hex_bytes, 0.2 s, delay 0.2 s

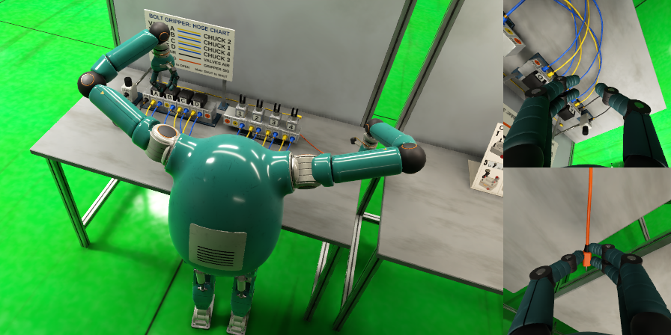R 554 1207 1158, 3 100 -1, 74 -1 67, 6, tips 0 -12 145, 12 10 146, -12 11 146. L -260 981 1336, 1 100 0, -80 1 -60, 22, tips 0 21 145, 12 -19 147, -12 -19 147. Base. Camera 1293, 6 73 69, 100 -8 0

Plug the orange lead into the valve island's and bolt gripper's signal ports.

8806307F980F8248C8FFF800800800800800800800800800800800800800800800D22800800800800800800800800800800800800
